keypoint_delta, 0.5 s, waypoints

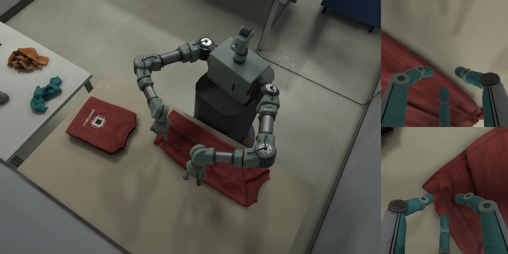R -123 1402 658, 0 100 0, 100 0 -5, 45, tips 0 -31 147, 26 16 147, -26 15 147. L 40 1403 420, -11 99 -8, -80 -14 -59, 45, tips 0 31 147, 26 -15 146, -26 -15 146. Base. Camera 1506, 2 90 44, 100 -2 0

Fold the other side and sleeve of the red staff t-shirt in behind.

R497502498511499500489500501t500505500i495497500m505497500 L511499520508502504493500496t500495499i497502500m504502500 B500500500
